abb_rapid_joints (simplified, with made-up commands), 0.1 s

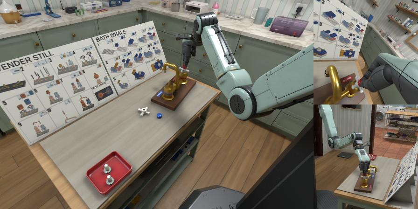R joints 86 24 95 -10 -80 13, 113 -647 153, -1 -4 -100, -18 -98 4, 0, tips 20 46 149, 22 61 150, 8 52 89, -13 49 80. Torso joints 631. Base. Camera 466 115 561, -20 -73 -65, -97 23 4
MoveAbsJ [85.7,23.5,94.9,-9.7,-80.2,13.3], v10, fine, tool0;
g_MoveTo 0.0;
Set_thumb [19.6,45.5,149.3];
Set_index [22.5,61.4,150.1];
Set_middle [7.9,52.2,89.4];
Set_ring [-13.3,48.5,79.6];
Set_torso [630.9];
Set_base [0.0,0.0,0.0];

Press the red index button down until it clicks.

MoveAbsJ [85.6,23.1,92.9,-9.8,-78.0,13.7], v80, fine, tool0;
g_MoveTo 0.3;
Set_thumb [20.1,52.9,146.4];
Set_index [23.5,55.4,148.1];
Set_middle [7.9,52.2,88.5];
Set_ring [-13.3,48.5,78.7];
Set_base [0.1,0.0,0.0];
